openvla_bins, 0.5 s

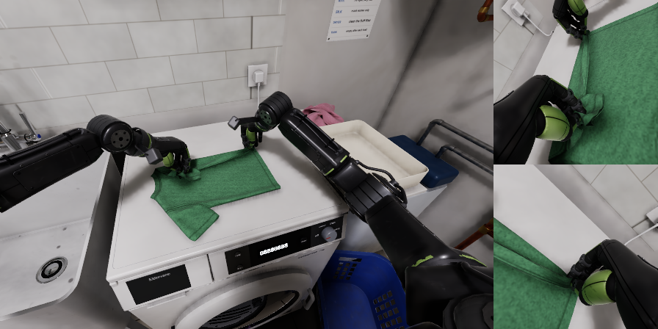R 8 -59 716, -2 71 70, -41 -65 64, 0, tips 13 49 120, 21 56 125, 3 58 126, -13 50 122, -28 52 109. L -192 18 621, 4 70 71, -59 60 -55, 0, tips 13 -50 120, 24 -56 125, 4 -57 126, -13 -50 122, -28 -52 109. Base. Head -18 42. Camera 1314, 0 -74 -67

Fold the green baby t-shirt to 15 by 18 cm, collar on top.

129 129 127 128 128 128 36 124 91 145 128 151 137 127 142 132 128 137 128 128 136 128 125 129 127 128 128 128 37 124 165 145 129 106 136 128 113 132 128 119 128 128 119 128 128 128 128 128 128
